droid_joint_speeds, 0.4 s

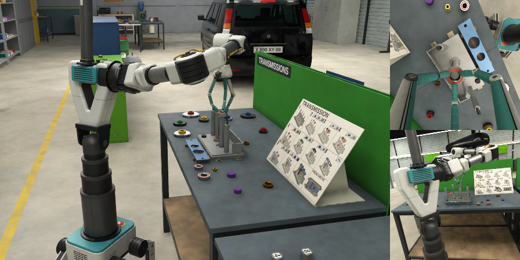R joints 67 117 -51 113 -74 97 111, 276 -521 198, 1 0 -100, 34 94 0, 28, tips 0 -21 199, 18 10 199, -18 10 199. Torso joints 283. Base. Camera -1268 -1204 665, 84 44 -32, 47 -88 0

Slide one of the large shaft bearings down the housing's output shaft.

[-0.03, 0.02, -0.36, 0.08, -0.13, -0.37, -0.01, 0.84, 0.000, 0.000, 0.000, 0.000, 0.000, 0.000, 0.000, 0.000, 0.000, -0.001, 0.000, 0.000, 0.000]
